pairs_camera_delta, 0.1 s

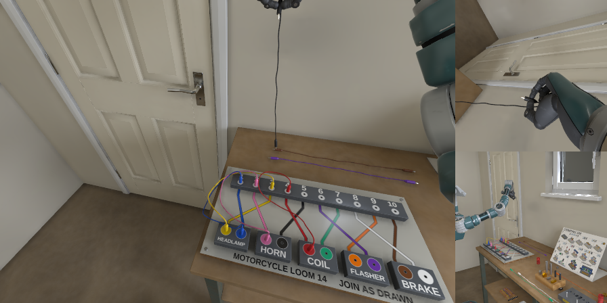R 113 -315 432, 15 17 97, -96 -19 19, 0, tips 18 36 106, 19 55 108, 6 45 62, -10 43 56, -22 42 51. Base. Camera 1390, 0 -72 -69

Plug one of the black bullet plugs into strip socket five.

position x=-27 y=-12 z=+14 rotation rx=+1.4 ry=-1.1 rz=-1.7 thumb thumb_x=+0 thumb_y=+4 thumb_z=-2 index index_x=+1 index_y=-4 index_z=-2 middle middle_x=+0 middle_y=-1 middle_z=+1 ring ring_x=+0 ring_y=+0 ring_z=+0 little little_x=+1 little_y=+0 little_z=+0 | base forward=+0 left=+0 turn_left=+0.0
